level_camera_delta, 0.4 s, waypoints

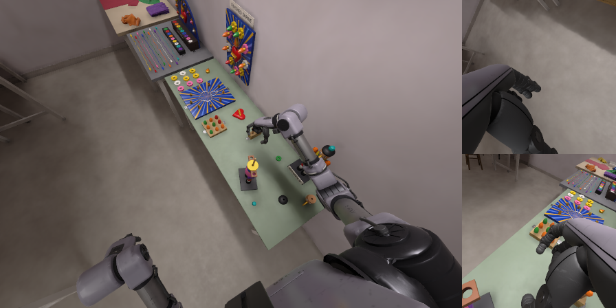R 123 659 382, -19 94 -28, -70 7 71, 40, tips 15 9 117, 24 84 118, 5 43 74, -11 40 65, -27 37 59. L -345 661 -111, -8 90 -43, 42 -36 -83, 96, tips 15 12 123, 26 -105 124, 5 -106 125, -16 -106 122, -40 -102 103. Base. Head -28 66. Camera 935, 0 91 41, 100 0 0

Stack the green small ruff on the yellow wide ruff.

R523527556502534500501t500501499i500500500m500500499r500500500l500500499 L500500500t500500500 B500500500
